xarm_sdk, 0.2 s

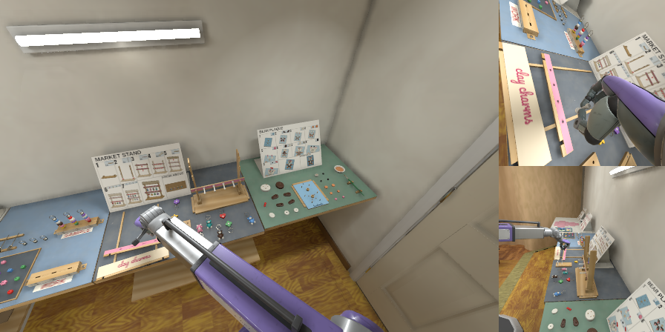R 486 627 81, 5 -1 -100, 49 87 2, 0, tips 17 38 104, 19 54 103, 7 32 70, -8 28 65, -17 31 56. Base. Camera 54 175 877, 74 2 -67, 2 -100 0
arm.set_servo_cartesian([486.3, 626.9, 80.6, 178.9, 2.5, 150.4])
arm.set_gripper_position(0)
arm.move_thumb(17.1, 38.3, 103.7)
arm.move_index(19.5, 54.3, 103.0)
arm.move_middle(6.7, 31.9, 70.5)
arm.move_ring(-7.9, 28.1, 64.8)
arm.move_little(-16.6, 30.9, 56.4)
base.move(0.0, 0.0, 0.0)

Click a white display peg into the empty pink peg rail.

arm.set_servo_cartesian([466.0, 680.5, 65.4, 179.4, 1.0, 150.7])
arm.move_thumb(17.7, 44.2, 100.9)
arm.move_index(20.4, 49.4, 99.6)
arm.move_middle(6.6, 32.0, 71.0)
arm.move_ring(-8.1, 28.3, 64.0)
arm.move_little(-16.2, 30.6, 57.5)
